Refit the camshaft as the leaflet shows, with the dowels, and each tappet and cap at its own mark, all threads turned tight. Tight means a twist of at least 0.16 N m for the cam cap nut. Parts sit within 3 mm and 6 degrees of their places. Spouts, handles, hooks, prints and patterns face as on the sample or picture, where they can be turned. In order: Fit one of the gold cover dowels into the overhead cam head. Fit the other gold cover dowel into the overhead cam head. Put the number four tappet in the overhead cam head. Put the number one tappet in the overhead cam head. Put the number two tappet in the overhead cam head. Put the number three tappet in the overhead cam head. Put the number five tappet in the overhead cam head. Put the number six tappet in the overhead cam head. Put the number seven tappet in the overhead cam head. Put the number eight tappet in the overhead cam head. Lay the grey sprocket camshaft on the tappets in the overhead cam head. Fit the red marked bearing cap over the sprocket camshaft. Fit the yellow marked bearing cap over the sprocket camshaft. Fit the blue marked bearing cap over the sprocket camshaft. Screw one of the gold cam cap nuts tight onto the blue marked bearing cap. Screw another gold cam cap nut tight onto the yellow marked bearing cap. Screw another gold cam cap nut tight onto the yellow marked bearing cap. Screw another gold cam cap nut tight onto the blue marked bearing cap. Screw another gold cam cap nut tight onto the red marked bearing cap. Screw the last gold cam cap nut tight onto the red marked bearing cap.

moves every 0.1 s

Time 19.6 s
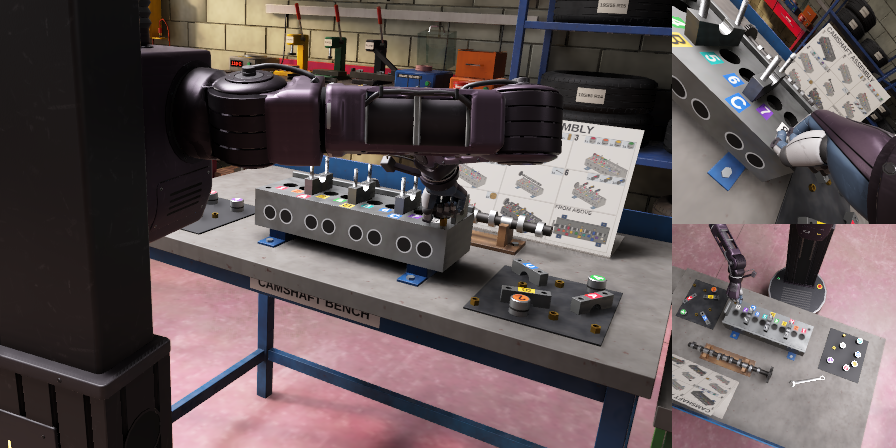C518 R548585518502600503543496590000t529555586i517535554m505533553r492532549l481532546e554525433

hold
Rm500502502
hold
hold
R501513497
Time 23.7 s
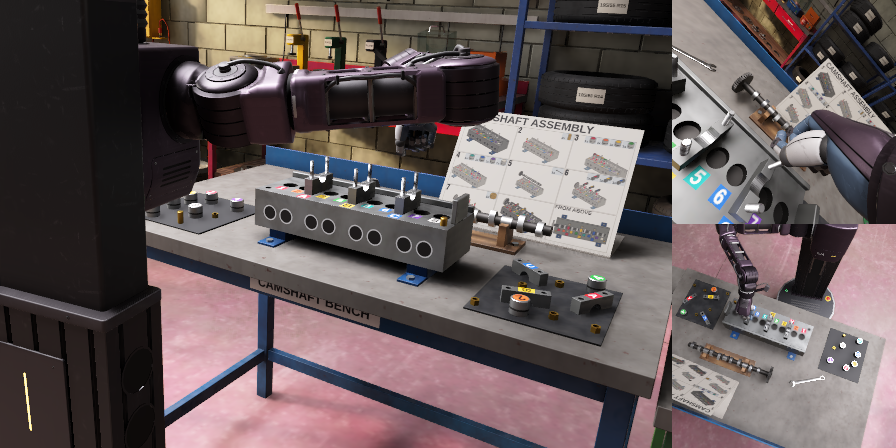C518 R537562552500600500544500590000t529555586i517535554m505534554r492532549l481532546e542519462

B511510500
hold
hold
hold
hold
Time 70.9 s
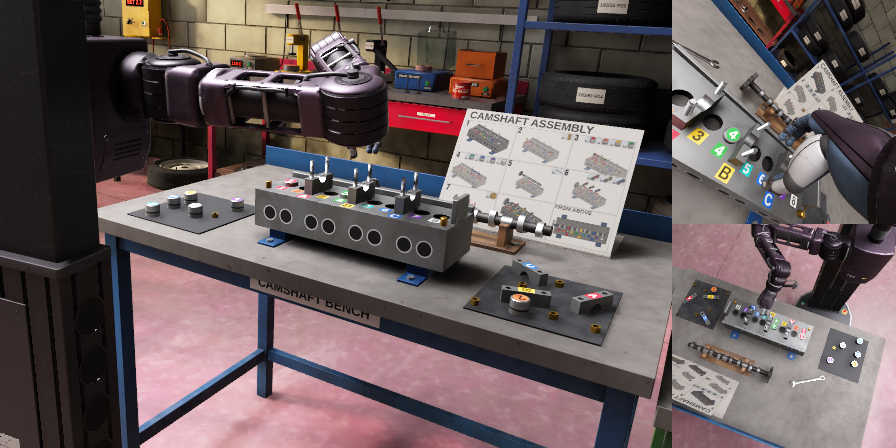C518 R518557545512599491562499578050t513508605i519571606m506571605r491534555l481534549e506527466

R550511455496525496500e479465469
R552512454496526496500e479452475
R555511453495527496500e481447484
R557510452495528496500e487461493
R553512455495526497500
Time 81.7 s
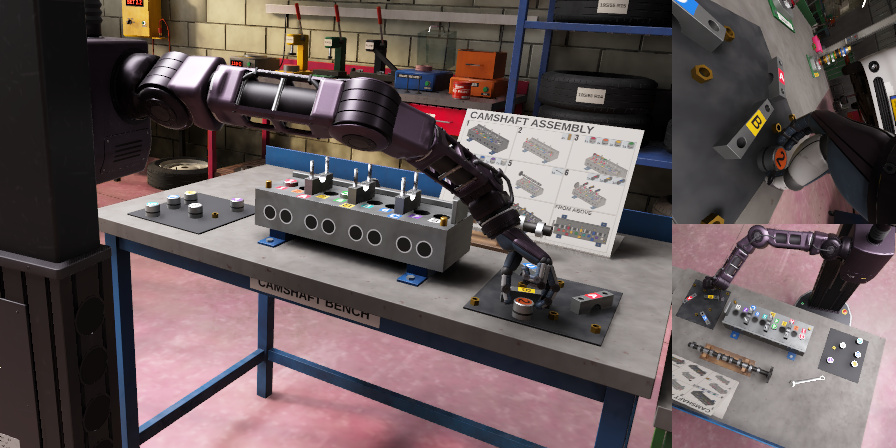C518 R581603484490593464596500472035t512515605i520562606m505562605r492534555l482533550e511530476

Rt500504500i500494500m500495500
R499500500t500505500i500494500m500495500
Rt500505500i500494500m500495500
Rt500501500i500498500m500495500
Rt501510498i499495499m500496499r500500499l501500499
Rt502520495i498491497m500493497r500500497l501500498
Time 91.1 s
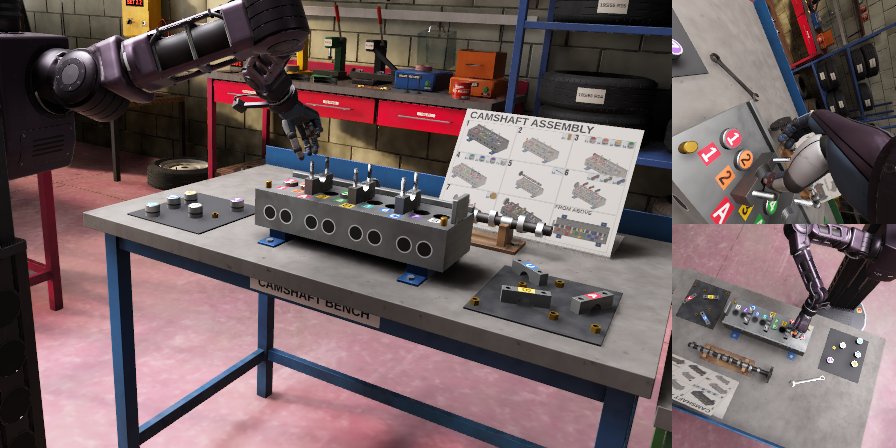C518 R487564575535593488536498593042t513512604i520567605m505567605r491534554l482533549e475499496

R499487500500500500500
hold
hold
hold
hold
hold
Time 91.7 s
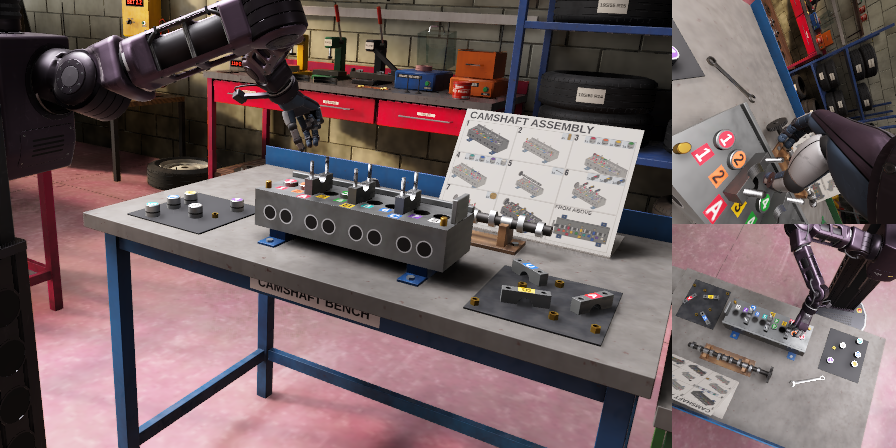C518 R487561575535593488536499593042t513512604i520567605m505567605r491534555l482533550e475497495

B501506500
B503517500
B505530500
B507542500
B509552500
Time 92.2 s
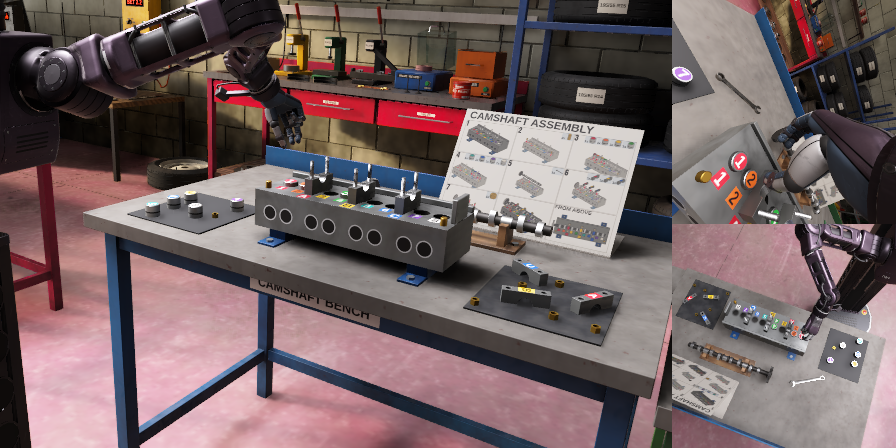C518 R475561582535593488536498593042t513512604i520567605m505566605r491534555l482533550e465497501

B511558500
B511562500
B511565500
B511564500
R499499500 B511561500
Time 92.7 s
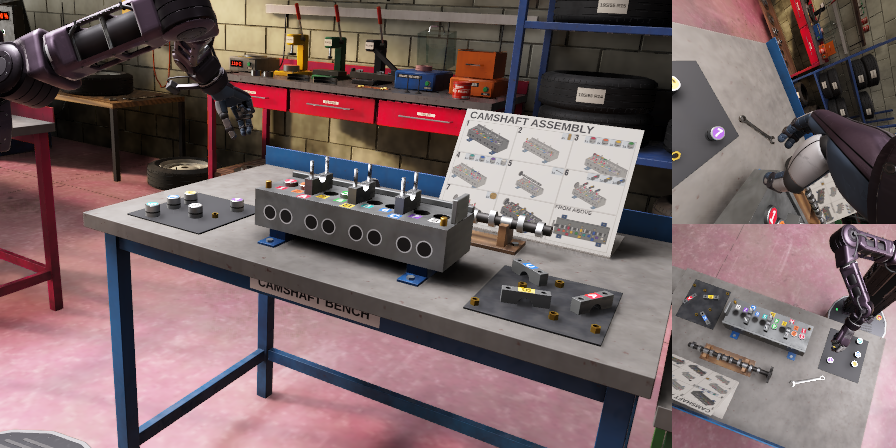C518 R446560600535593488536498593042t513512604i520567605m505566605r491534555l482533550e437497519

B510555500
B508547500
B506537500
B504525500
B502513500
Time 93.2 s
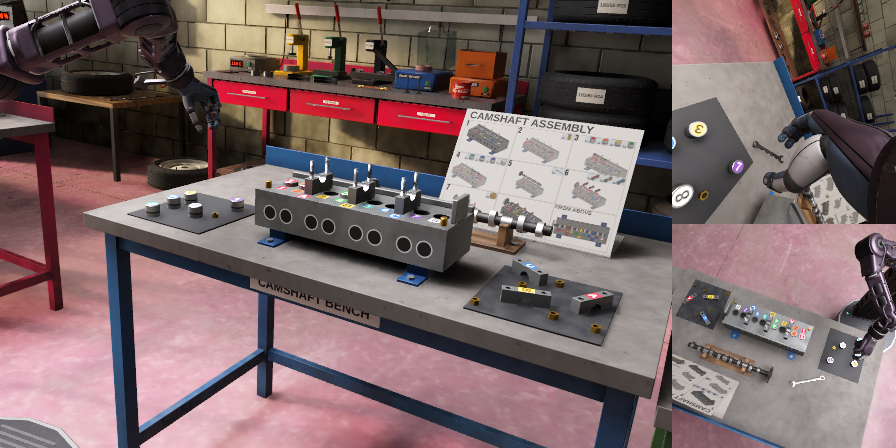C518 R428560611535593488536499593042t513512604i520567605m505566605r491534555l482533550e417497531

hold
hold
hold
hold
hold
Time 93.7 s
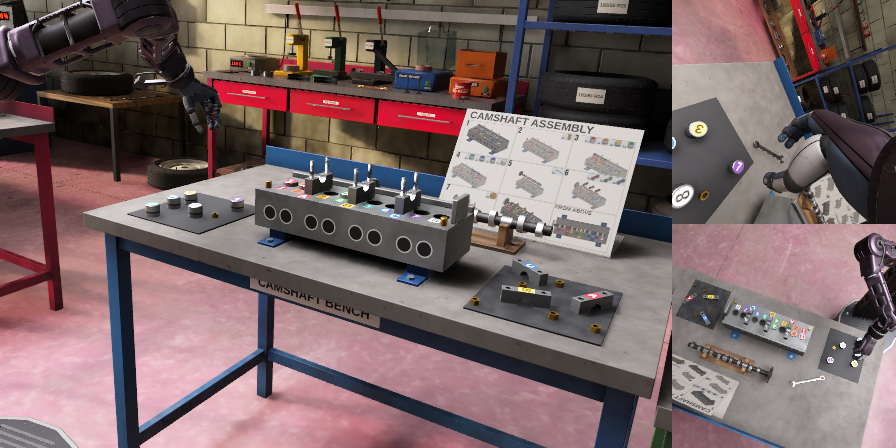C518 R428561611535593488536499593042t513512604i520567605m505566605r491534555l482533550e416497531

hold
hold
R499501500t500499500i500501500m500502500
R496507503501503501500t500496500i500504500m500504500
R492515506501508503500
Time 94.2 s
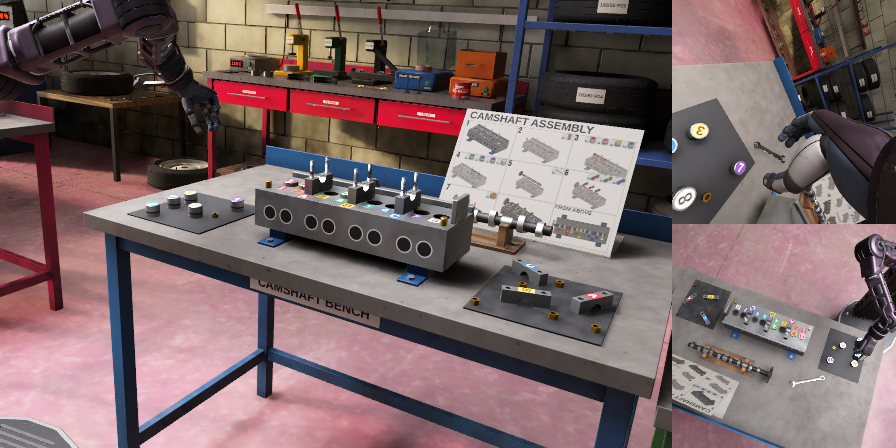C518 R428561611535593488537498593045t513511604i520568605m505568605r491534555l482533550e416497532

R490524510503517507500
R489530512505525510500t500499500
R488534513508530512500
R487535512509532511500
R487535511511532510500
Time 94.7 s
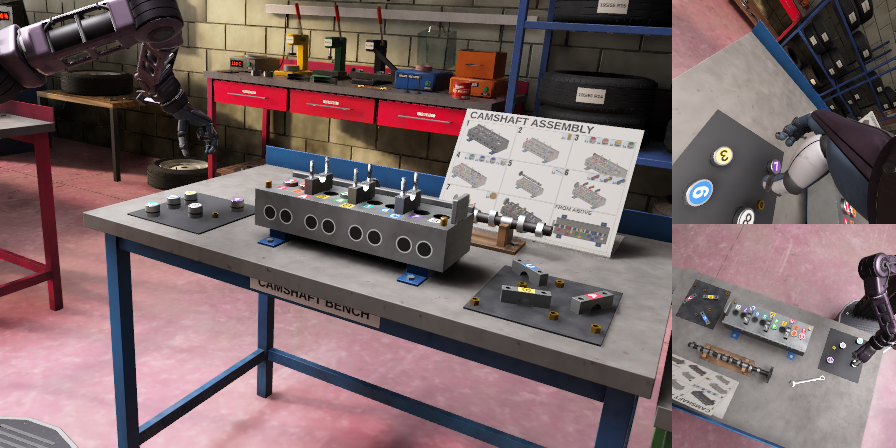C518 R422576617514598487571499570050t513508604i520571605m505570605r491534555l482533550e416500549

R487536511512532509500
R488536510513531508500e496513535
R489534508512529506500e495513532
R492528505509521504500e496514524
R495522502505512502500
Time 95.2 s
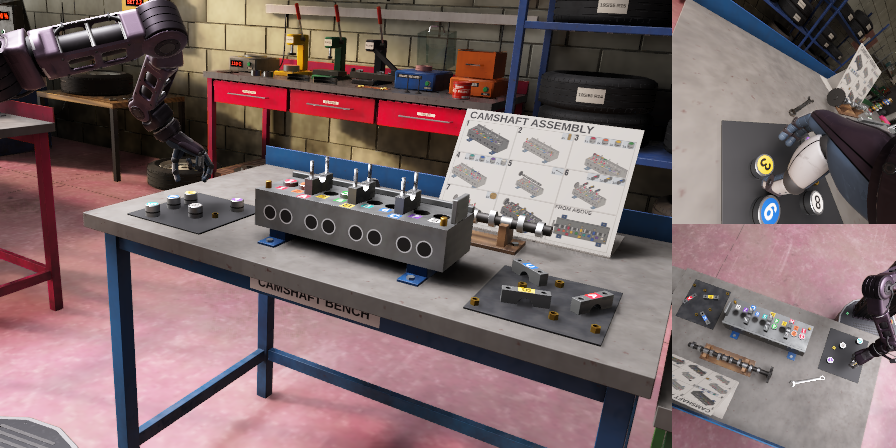C518 R416594622499600503596500528050t513508604i520571605m505570605r491534555l482533550e415507565

R498512500503505501500
hold
hold
hold
hold
R499506500t500506500i500495500m500495500
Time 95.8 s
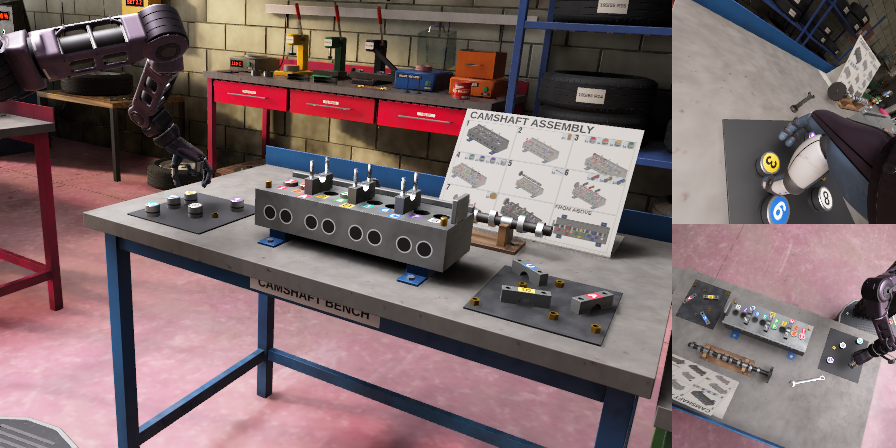C518 R416597622498600505597500524050t513508604i520571605m505570605r491534555l482533550e415509567

R499512499500501500500
R499514499i500495500m500495500
R499512500t500504500i500495500m500495500e497504509
R499508500t500504500i500495500m500495500e496501509
R499505500t500504500i500495500m500495500e497499506
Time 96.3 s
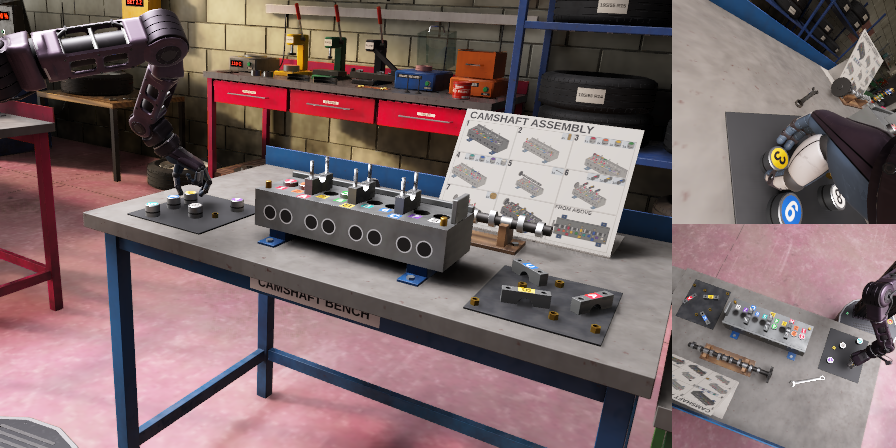C518 R416603622498600505597500523034t513516604i520562605m505562605r491534555l482533550e414511570

Rt500504500i500495500m500495500
Rt500504500i500495500m500495500
Rt500504500i500495500m500495500
Rt500499500i500495500m500500499
Rt500504499i500498499m500498499
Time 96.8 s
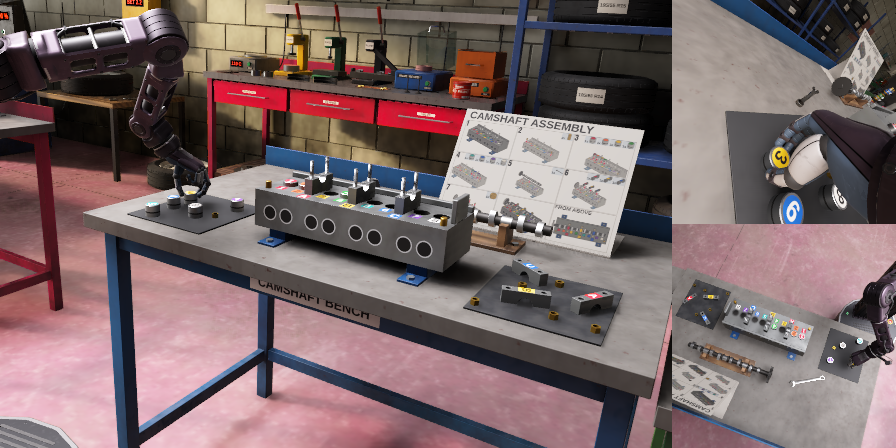C518 R416603622498600505597500523028t513517605i520557606m505558605r491534555l482533550e414511571

Rt501515497i499495499m500494498r500500499l500500499
Rt502524493i498492497m499489496r500500498l500500498
R499497499t501519495i499492498m500491497
R499494499i499491498m500490497r500500498l501500498
R499491500500494499500r500500498l501500498
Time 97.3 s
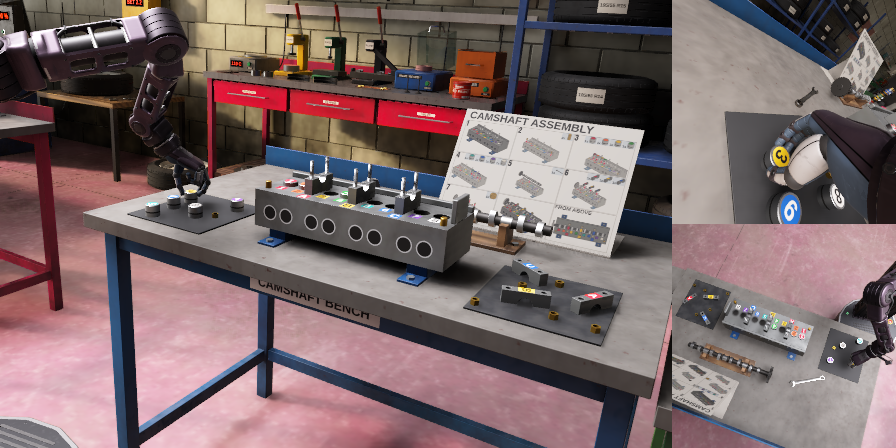C518 R416602622498600505597500523025t513520604i520557605m505558605r491534553l482533548e414511571

R499490500500483499500t501518495r500500498
R499491500500473500500i498490497m499489496r500500498l500500498
R499493500500469500500t501520494r500500498l500500498
R500494501500468500500t502523493i498488496m499487495r500500498
R500495502500467500500t502525492m500487495r500501498l500501498
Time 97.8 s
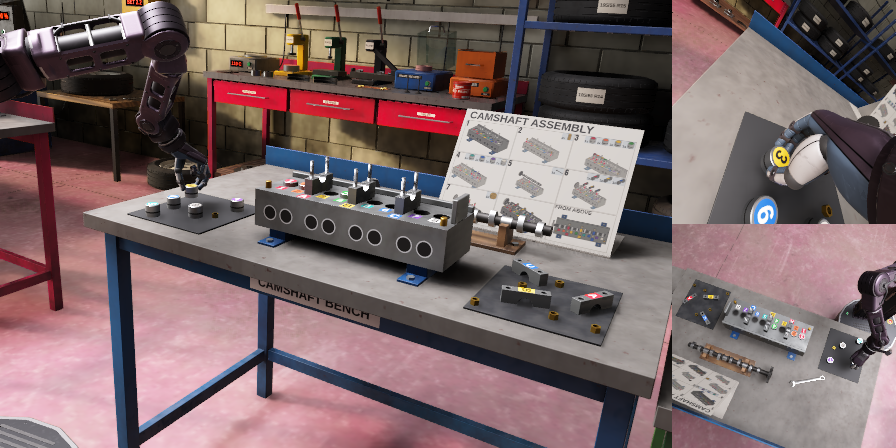C518 R416599622497600504576500565024t513520604i520556605m505557605r492534549l482533545e417508561

R501496502500467500500r500501498
R502497502500468500500
R502498503500468500500
R502499504500468500500
R502501504500467500500r500501499l500501499
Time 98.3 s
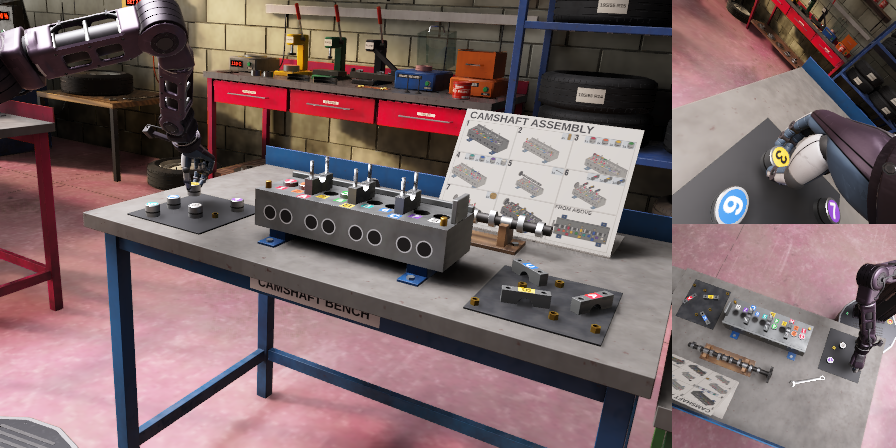C518 R418598623495600502535500593024t513519604i520556605m505557605r492535548l482534544e417506555

R501503503500467500500
R500504502500468500500
R499504501500468500500
R499504500500469501500
R499505500500471501500e500512511
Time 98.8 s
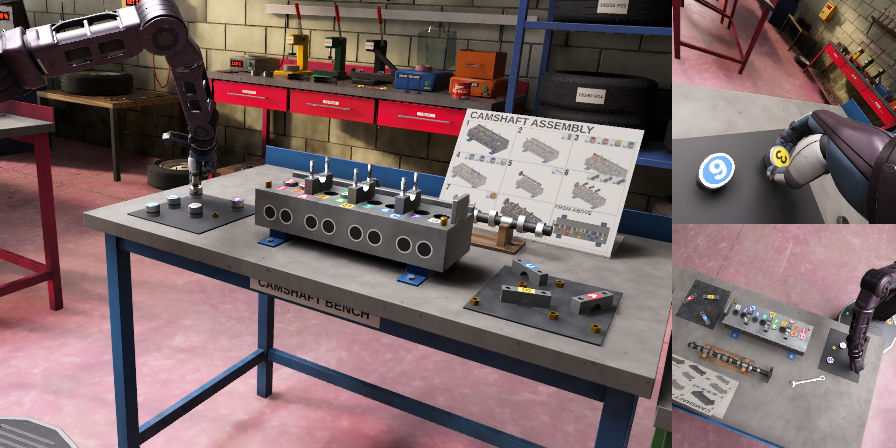C518 R418600624495600499476500597024t513519604i520556605m505557605r492536547l482535543e416505562

R499505499500478500500
R499503499500489500500
R498500500
hold
hold
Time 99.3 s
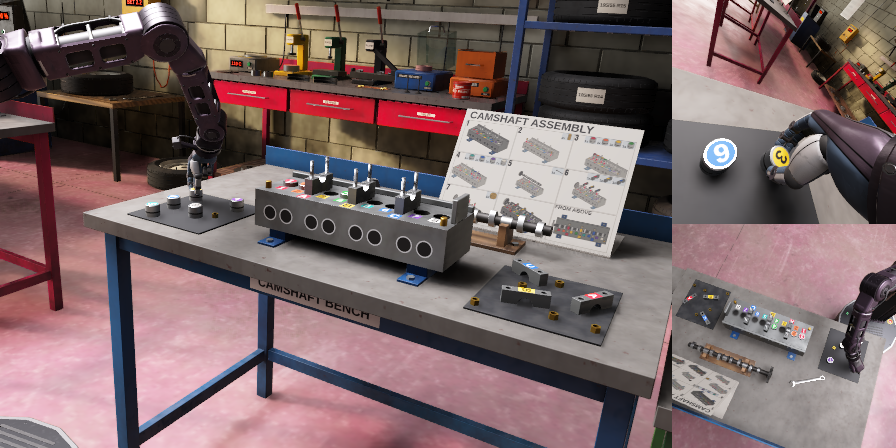C518 R418602624495600498462500592024t513519604i520556605m505557605r492536547l482535543e416509564

R499501499
R499503499
R499504500
hold
R499501500
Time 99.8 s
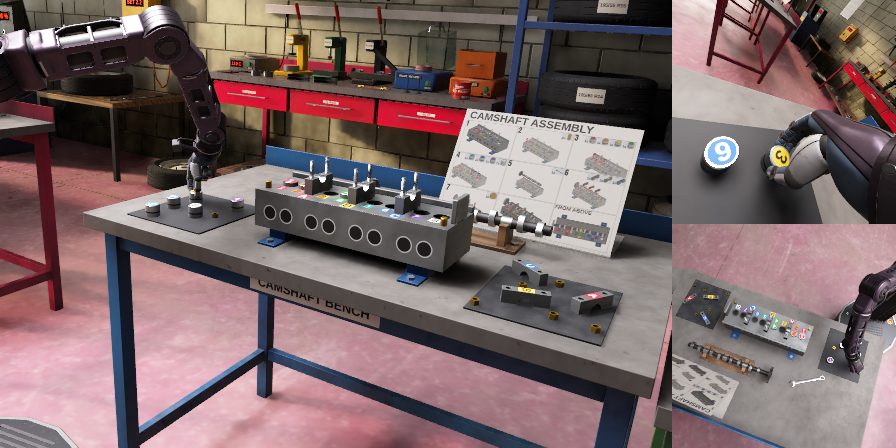C518 R418603624495600498462500592024t513519604i520556605m505557605r492536547l482535543e416510564

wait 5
R499500499
hold
hold
Rt501513497i499494499m500493498
Rt500499500i500499500m500499500
Rt500498500i500502500m500502500
Rt500496500i500504500m500504500
R499498499t500491500i500511500m500510500r500500501l500500501
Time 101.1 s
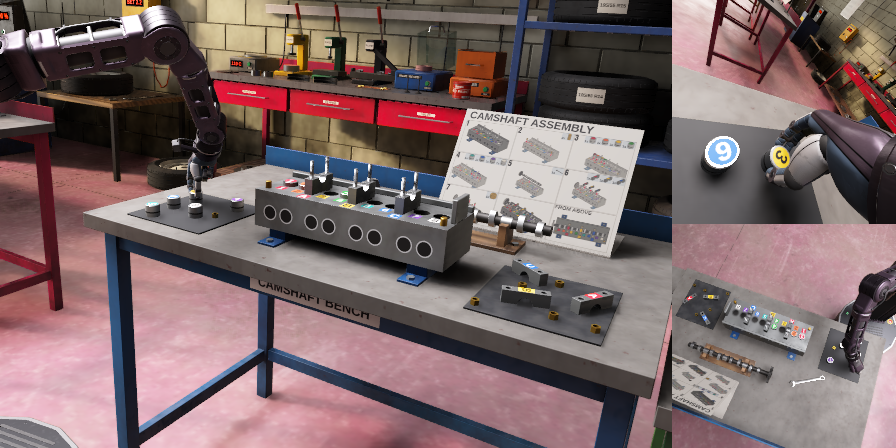C518 R418603624495600498462500592030t513517604i520558605m505560605r492536547l482535543e416510564

R499495499t500489500i500514500m500513500r500497503l501497503
R498490500t500492500i500510500m500509500r500498505l500499503
R498487500500501500500t500497500i500504500r500499503l501498505
R499486500500511500500r500500502
R499488500500522500500r500500502l500499503
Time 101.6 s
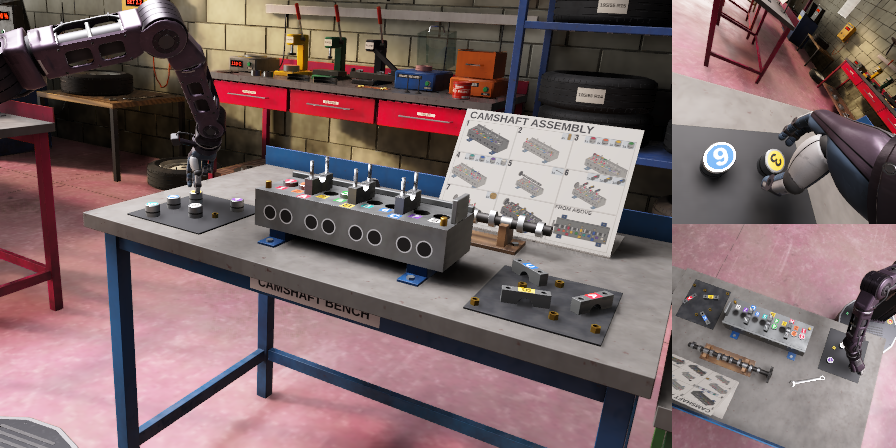C518 R418600624495600498463500593051t513507605i520571606m505571605r492534551l482533547e416506563

R499490499500529500500
R499491499500531500500r500500502l500500501
R499492499500533500500r500500502l500500501
R499492499500533500500
R499492500500533499500
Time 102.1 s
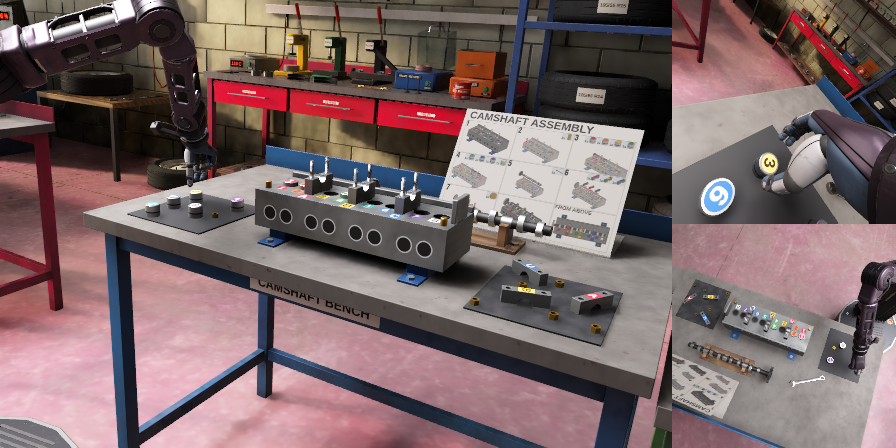C518 R418595624494600501519500598050t513508605i520570606m505571605r492533554l482532550e415501557

R499492500500533499500r500500501
R499493500499533500500e498498505
R500495500500532500500e497497510
R500500500500532499500
R499504500500533499500
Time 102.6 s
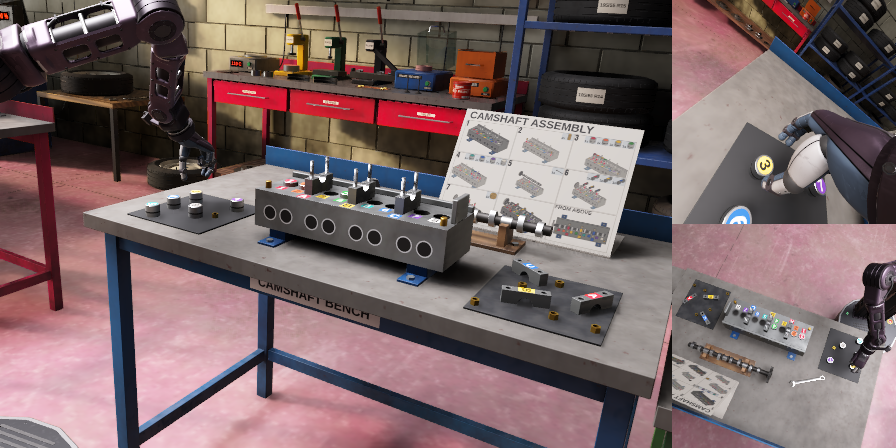C518 R419592624496600504569500572050t513508605i520570606m505571605r492533555l482532550e415501559

R499507500500532500500
R499507500500532500500
R499508500500530500500
R498508500499525500500
R499506500500515500500
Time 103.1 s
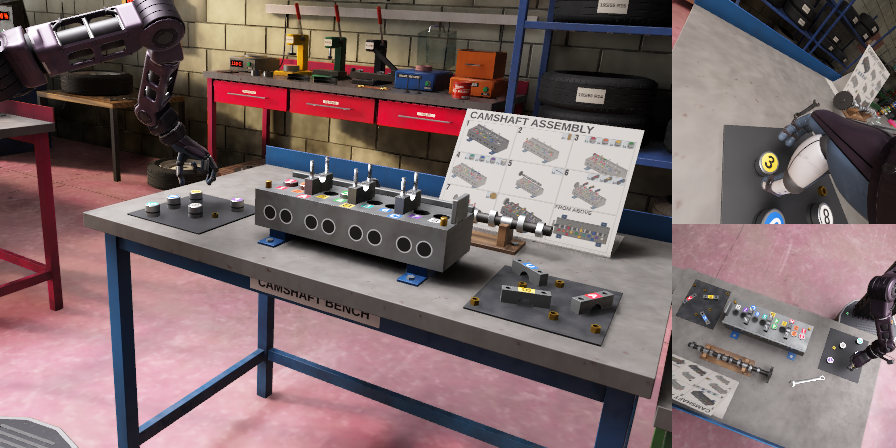C518 R418596624498600505596500529050t513508605i520570606m505571605r492533555l482532550e412504570

R499502499500506499500
hold
hold
hold
R500506500500502500500t500505500i500495500m500495500
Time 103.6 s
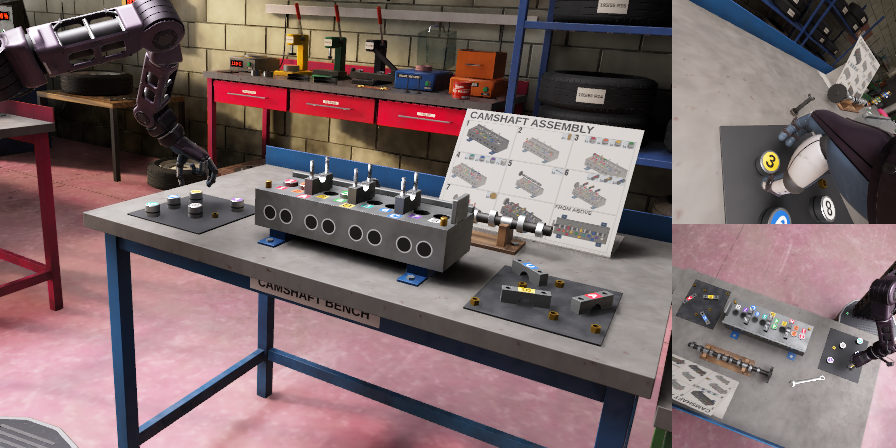C518 R419597624499600505597500523050t513508605i520570606m505571605r492533555l482532550e411505572

R500511500500503500500
R500514500m500495500
R499512500500501500500t500504500i500495500m500495500
R499509500t500504500i500494500m500495500
R499505500t500504500i500494500m500494500
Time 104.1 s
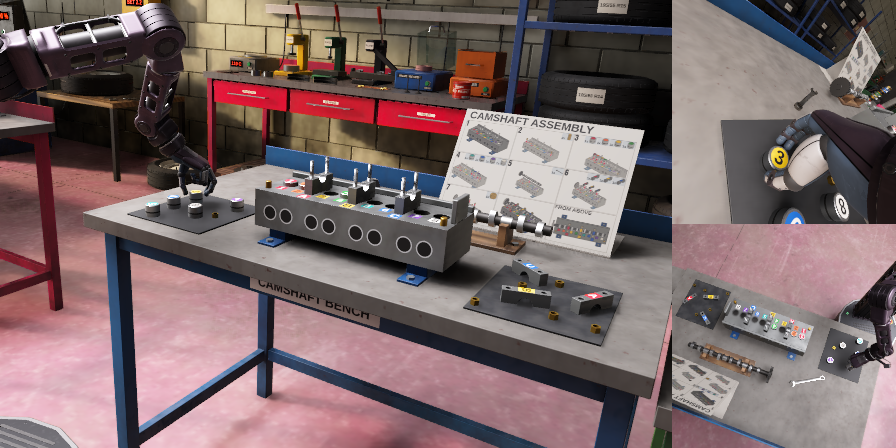C518 R419603624499600505598500520035t513514605i520562606m505562606r492533555l482532550e411509575

Rt500504500i500494500m500494500
Rt500504500i500494500m500494500
Rt500505500i500494500m500494500
Rt499500500i500493500m500499500
Rt500510498i499495498m500496498
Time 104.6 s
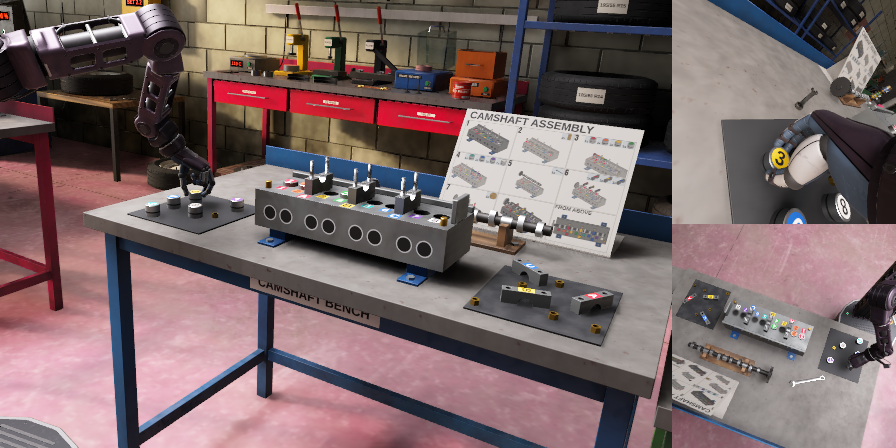C518 R419603624499600505598500520028t512516605i521555606m505557606r492533555l482532550e411509575

Rt502520495i498492497m500492496r500500498l501501498
Rt503525493i498491497m499490496
R499497500t502519495i499492498m499492497r500500497
R499494500l500500498
R499486499i499491497r500500498
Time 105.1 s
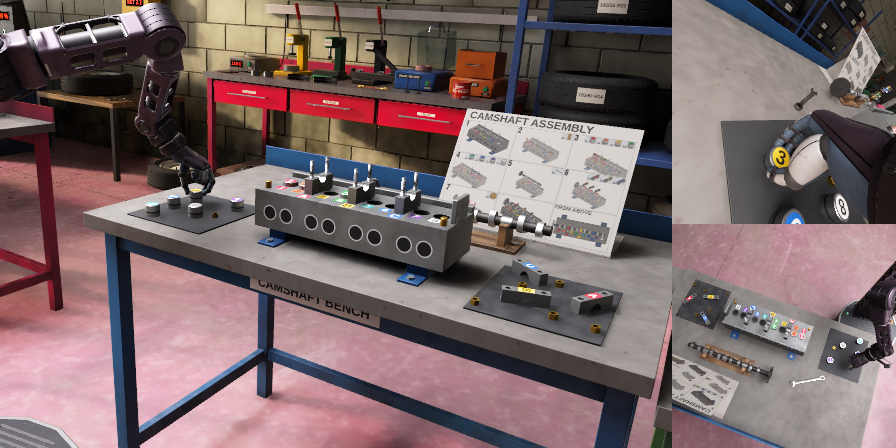C518 R419603625499600505598500520025t513519604i520556606m505557605r492533553l482533547e411509575

R499476499t502518495i498490497m500491497r500500498l500500498e498482492
R499463499t502519495r500500498l500501498
R498452500t502522494i498489497m500490496r500500498
R498446500t503524492i498488496m500489495r500500498l500501498e500474474
R498446500t503525492m500488495r500501498e502480472
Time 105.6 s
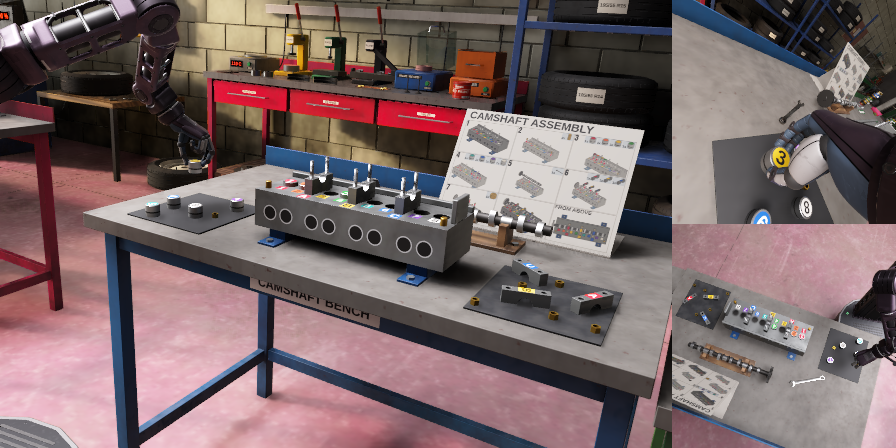C518 R419582624499600505598500520025t513519604i520556605m504556605r492533549l482534544e410497567

R499452499l500501498e501484476
R499462499i499487496
R499476500
Rt502524492r499501499
R499497500
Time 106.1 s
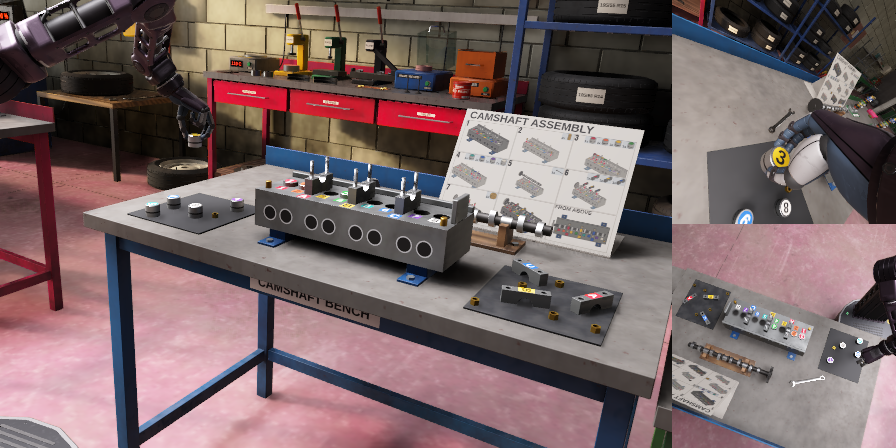C518 R419568624499600505598500520024t513519604i521555605m504556605r492534548l482535543e410491559

hold
hold
B500497500
B498491500
B496481500
B494470500
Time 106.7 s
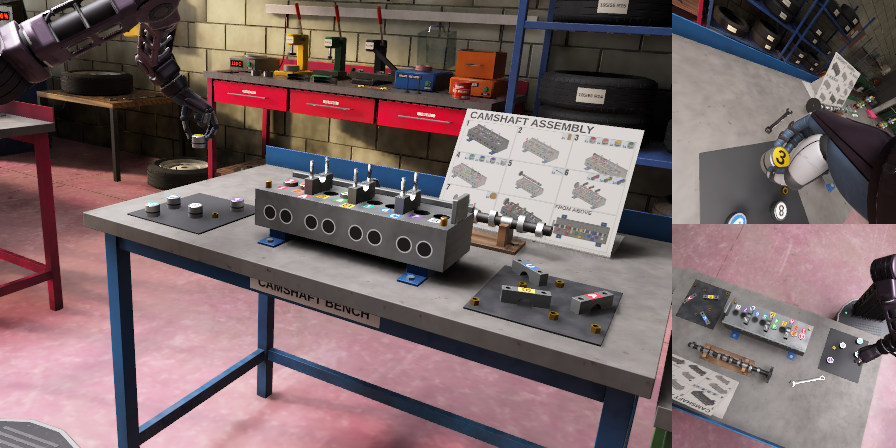C518 R421568623499600505598500520024t513519604i521555605m504556605r491535547l482535543e413491557

B493460500
B491453500
B490447500
B489444500
B489443500
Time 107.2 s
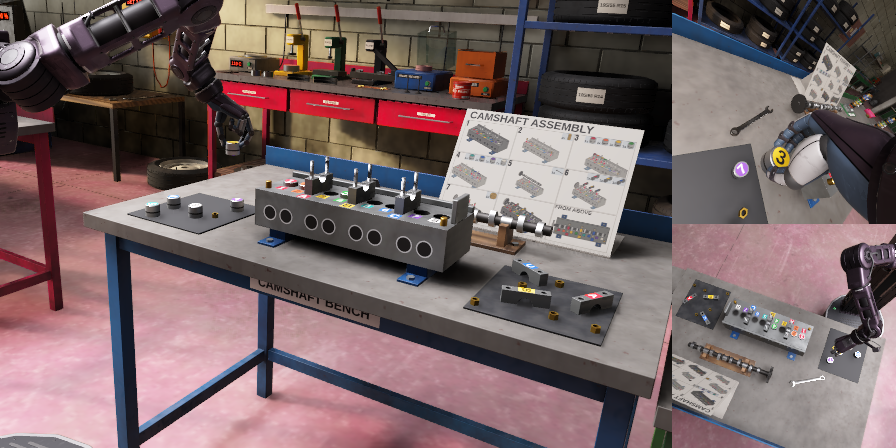C518 R444568608499600505598500520024t513519604i521555605m504556605r491535547l482535543e435491543

B489443500
B490444500
B490448500
B491453500
B493461500
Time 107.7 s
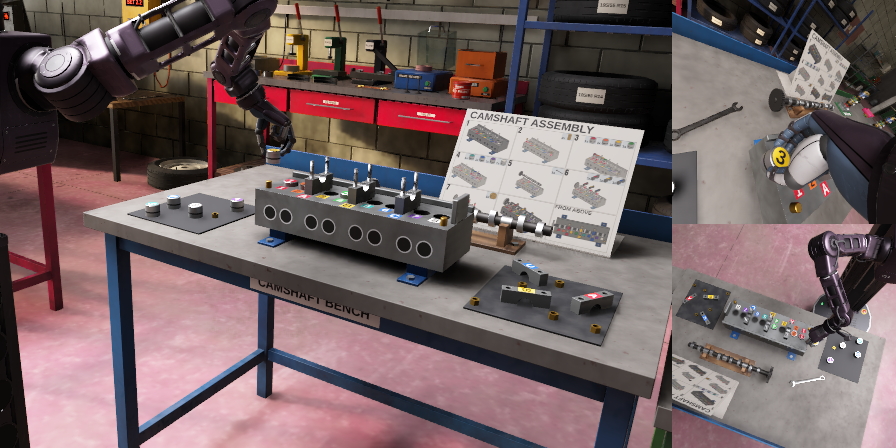C518 R471568591499600505598500520024t513519604i521555605m504556605r491535547l482535543e459491528

B495470499
B496480499
B498490500
hold
hold
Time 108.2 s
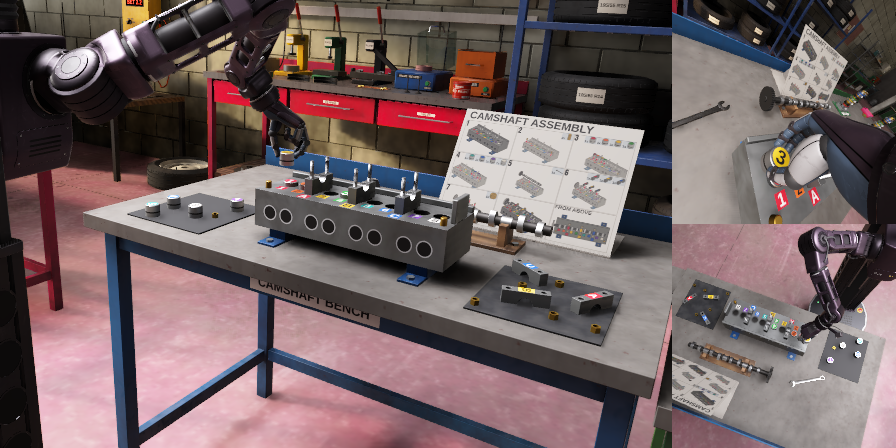C518 R477568587499600505598500520024t513519604i521555605m504556605r491535547l482535543e468491523

hold
hold
R501492498500498500500i497487495m501489496r500501499
R502483497500495500500
R508477492500488500500
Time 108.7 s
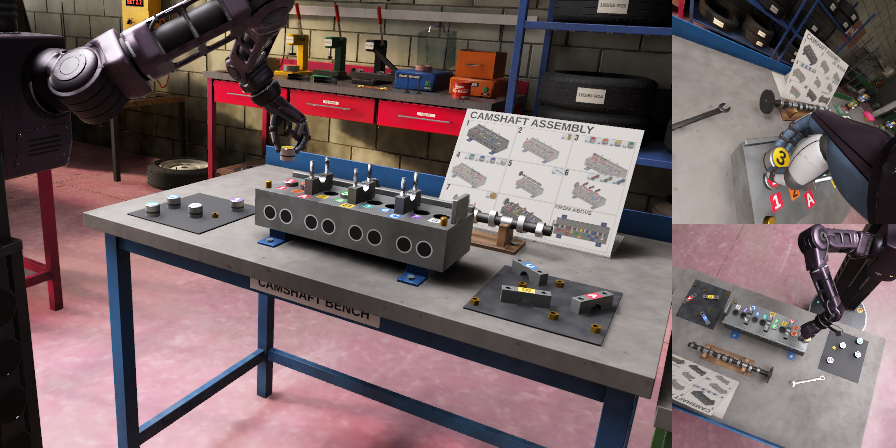C518 R477564587499600505597500525024t513519604i520555605m506557605r491536547l482535543e468490520

R518475484500481500500
R530478474500475500500
R538482467500471500500
R541487464500469500500
R540494465500469499500
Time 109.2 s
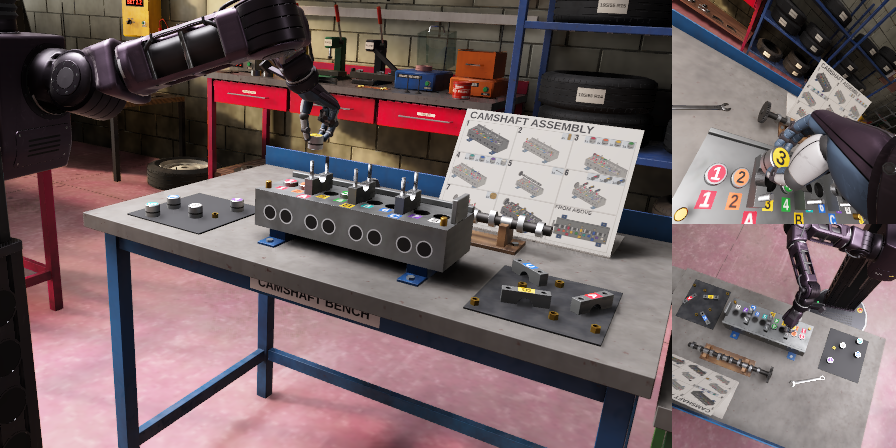C518 R494556573496600504577500564024t513519604i520555605m506557605r491536547l482535543e474501491

R530514474500474499500
R520534484499481499500
R509543493499490499500
R502540499
R499532499
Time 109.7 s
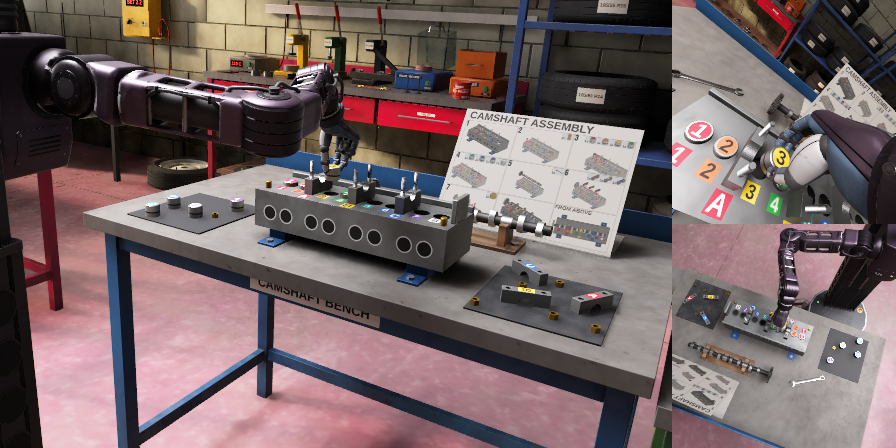C518 R501572567496600503560500580024t513519604i520555605m506557605r491536547l482535543e477536481

R498521500
R498510500
R499503500
hold
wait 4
R499499501
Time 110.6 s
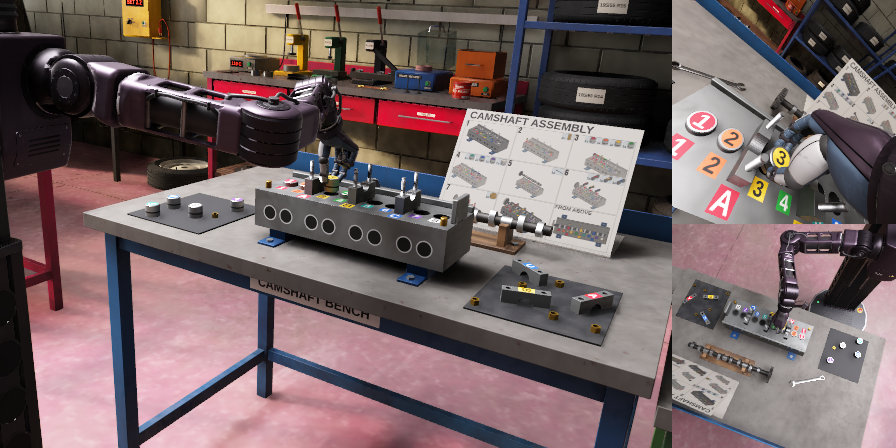C518 R501576566496600503560500580024t513519604i520555605m506557605r491536547l482535543e476539480

hold
hold
R499499501
hold
hold
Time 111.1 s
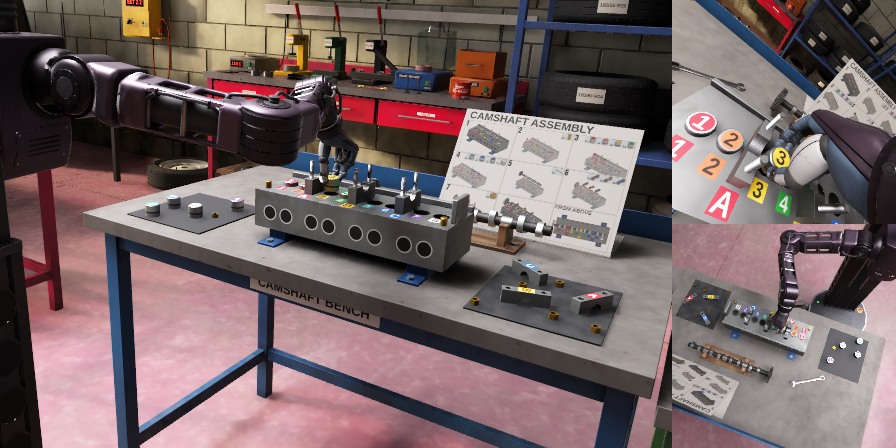C518 R501576567496600503560500580024t513519604i520555605m506557605r491536547l482535543e476539481

R498500501
R498503501500501499500
R498504501
R498505501
R499505501
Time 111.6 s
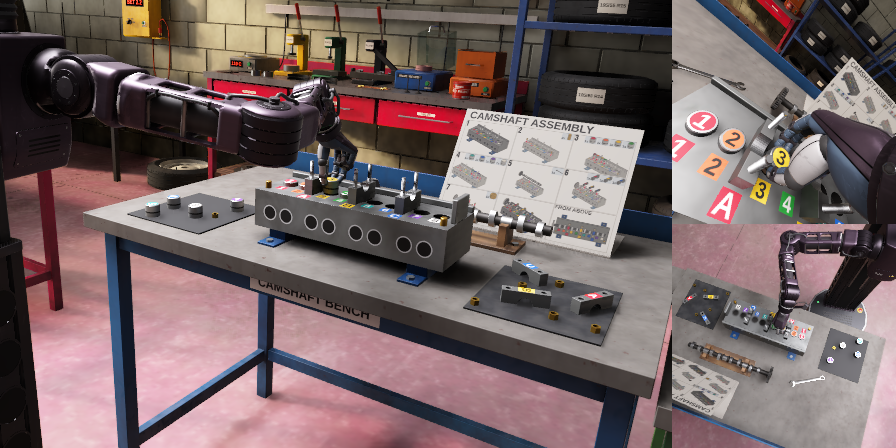C518 R501577567497600503561499579024t513519604i520555605m506557605r491536547l482535543e476539481

R499505500t503525492i498488496m499489496
R499505500
R498506500
R498508501
R498509501
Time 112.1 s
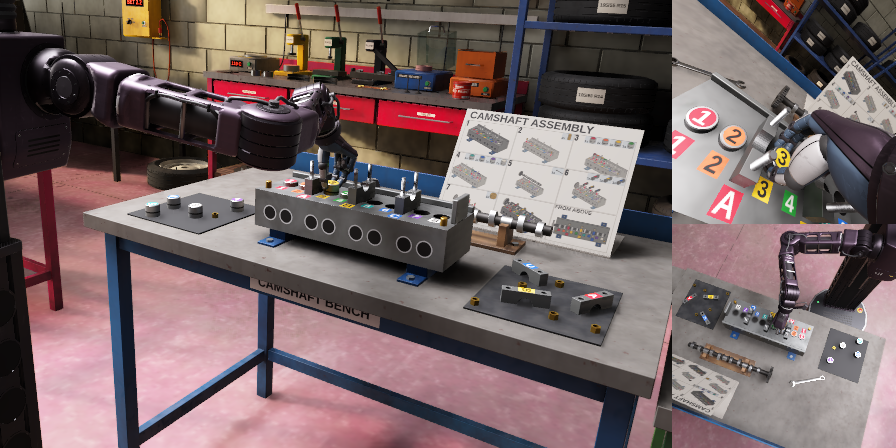C518 R501579567497600504561499579024t512519604i520554605m505557605r491536547l482535543e476541480

hold
hold
hold
Re501491498
Re503476499
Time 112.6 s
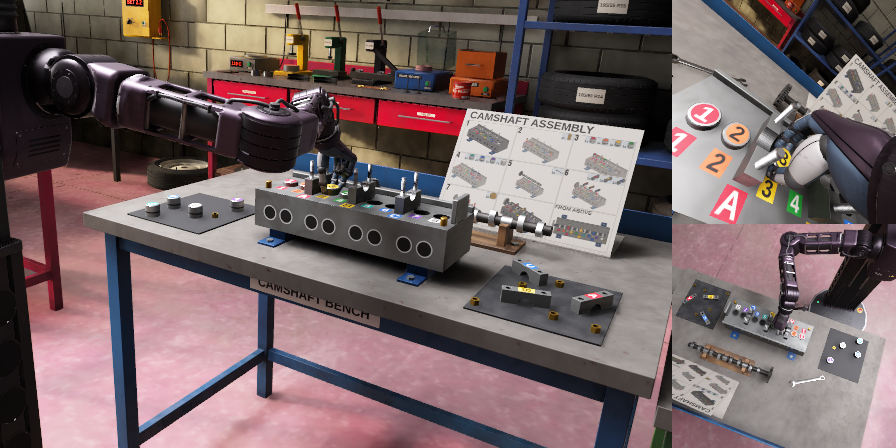C518 R501581567497600503561499579024t513519604i520554605m505557605r491536547l482535543e476540480

Re503468499
Re503472501
Re501485501
Re500495500
Rm499487495e500498500
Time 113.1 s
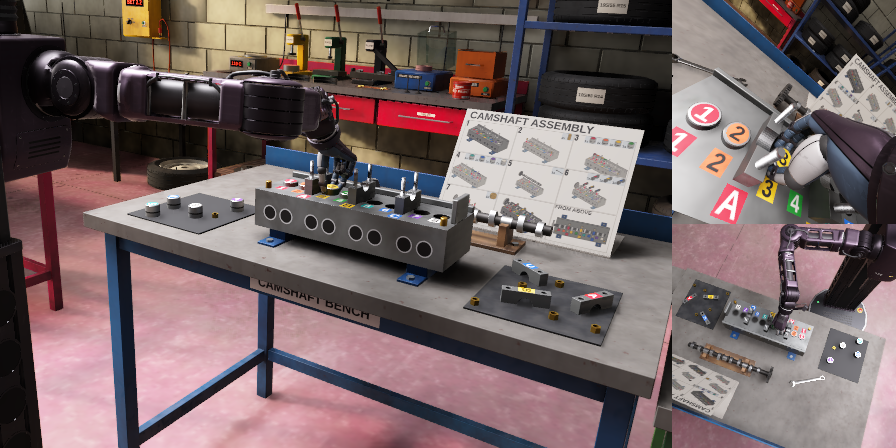C518 R501581567497600503561500579024t513519604i520554605m505557605r491536547l482535543e477530480

Re500500500
Re500500500
hold
Rt502516496i499493498m500492497e500500500
Rt500504499i500498499m500498499e500501500
Rt500498500i500502500m500501500e500501500
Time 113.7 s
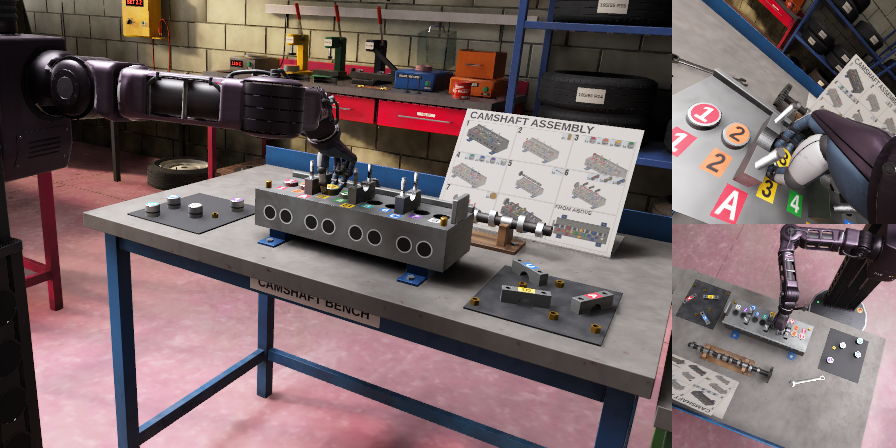C518 R501581567497600503561499579024t513519604i520555605m504558605r491536547l482535543e477530480

Rt500496500i500503500m500503500
Rt500494500i500507500m500506500r500500501l500500501e500498500
R499497500t500488500i500515500m500514500r500499503l500499503
R499495500t500491500i500513500m501511500l500499502e501497501
R499489501t500495500m501506500r500498505l501498504
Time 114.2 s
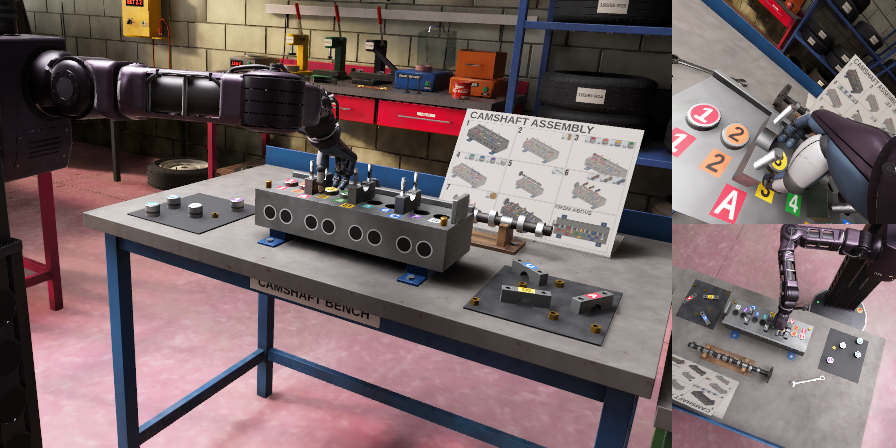C518 R501580567497600503561499579048t513508604i520568605m505570606r491535549l481535545e477528481

R499485501r500500504l500499502
R499477500t500501500r500500503
R499468500r500500503l500500501e500500498
R499456500r500500502e500515500
R493453502500497500500l501500501e502521504
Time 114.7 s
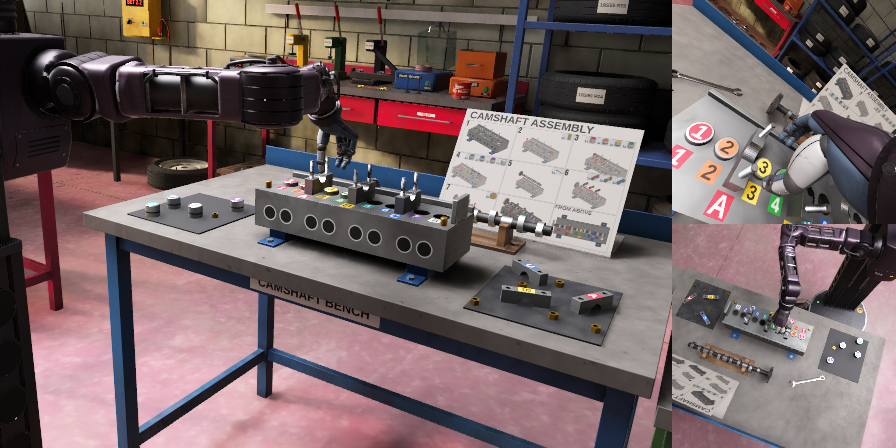C518 R501567567497600504561499579050t513508604i520571605m505571606r491534554l482533547e477527480

R477463506499489500500r500500501l500500501
R460481511499480500500l500500501
R452499513500472500500l500500501
R453511513500468500500
R453517512500466500500l501500501e502499505
